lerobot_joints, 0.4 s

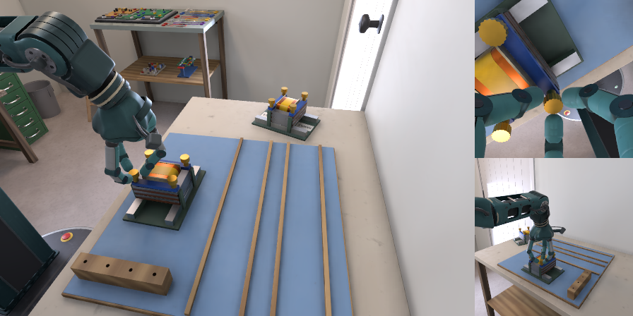R joints -3 22 70 15 -63 150, 536 38 103, -12 -7 -99, -86 -49 14, 21, tips 0 -20 151, 15 9 150, -16 9 149. Torso joints 837. Base. Camera 839 -286 455, -21 74 -64, 97 25 -3
{"j1.pos": -2.7, "j2.pos": 22.1, "j3.pos": 69.6, "j4.pos": 15.3, "j5.pos": -63.4, "j6.pos": 149.7, "grip.pos": 14, "thumb_x.pos": 0.0, "thumb_y.pos": -19.9, "thumb_z.pos": 150.6, "index_x.pos": 15.4, "index_y.pos": 8.9, "index_z.pos": 150.1, "middle_x.pos": -16.4, "middle_y.pos": 9.5, "middle_z.pos": 149.4, "t1.pos": 836.9, "forward.pos": 0.0, "left.pos": 0.0, "turn_left.pos": 0.0}

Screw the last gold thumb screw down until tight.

{"j1.pos": -0.2, "j2.pos": 28.1, "j3.pos": 60.0, "j4.pos": 31.6, "j5.pos": -85.3, "j6.pos": 93.6, "grip.pos": 18, "thumb_x.pos": 0.0, "thumb_y.pos": -20.7, "thumb_z.pos": 151.5, "index_x.pos": 16.5, "index_y.pos": 9.3, "index_z.pos": 151.1, "middle_x.pos": -17.2, "middle_y.pos": 10.2, "middle_z.pos": 151.2, "t1.pos": 836.9, "forward.pos": -0.1, "left.pos": 0.0, "turn_left.pos": 0.0}
